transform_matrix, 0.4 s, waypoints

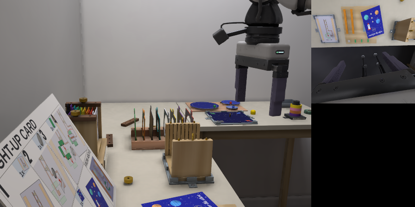R 655 32 307, 0 0 -100, 0 -100 0, 110. Base. Camera 1036 563 454, -29 -93 -24, -96 29 1
matrix: 1.000 0.000 0.000 0.655 0.000 -1.000 0.000 0.032 0.000 0.000 -1.000 0.307; gripper: 0.110
base: 0.000 0.000 0.000

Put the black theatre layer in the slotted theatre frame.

base: 0.005 -0.005 -0.015
